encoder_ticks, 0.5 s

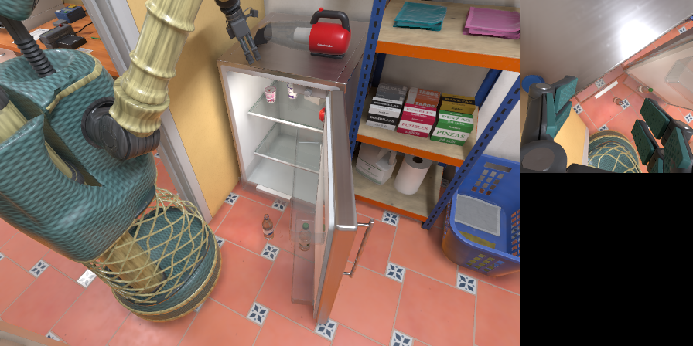R joints 155 26 26 117 119 60 -82, 664 -234 991, 17 -24 -95, -72 -69 5, 80. Torso joints 493. Camera -233 -893 1541, 52 41 -75, 53 -84 -9
3812,2342,2342,3384,3407,2728,1114,80,493

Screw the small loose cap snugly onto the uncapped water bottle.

3736,2381,2431,3325,3393,2649,946,76,492
